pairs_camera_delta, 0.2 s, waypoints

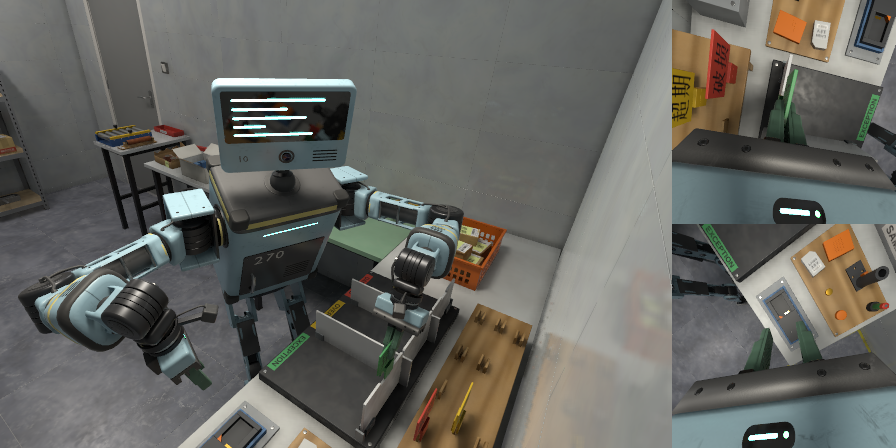R -257 285 697, 24 74 63, 57 41 -71, 34. L 121 292 840, -25 95 19, -82 -31 49, 3. Base. Camera 885, 4 -88 -48

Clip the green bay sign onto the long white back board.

R: position x=+0 y=+0 z=+0 | L: position x=-1 y=+6 z=+3 grip=-3 | base forward=+0 left=+0 turn_left=+0.0
